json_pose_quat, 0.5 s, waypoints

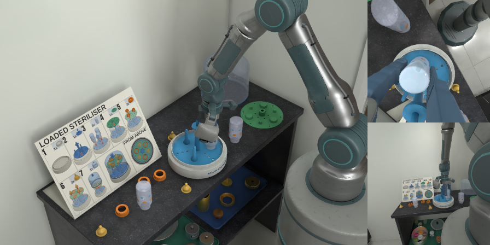R 482 -8 929, 0 -1 -100, -56 83 -1, 48. Base. Camera -221 1066 2101, 46 -60 -65, -80 -60 -1
{"arm": {"position": [0.482, -0.008, 0.929], "rotation": [0.002, 0.294, -0.956, 0.003], "gripper": 0.048}, "base": [0.000, 0.000, 0.000]}

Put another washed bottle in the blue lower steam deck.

{"arm": {"position": [0.481, -0.006, 0.942], "gripper": 0.060}}
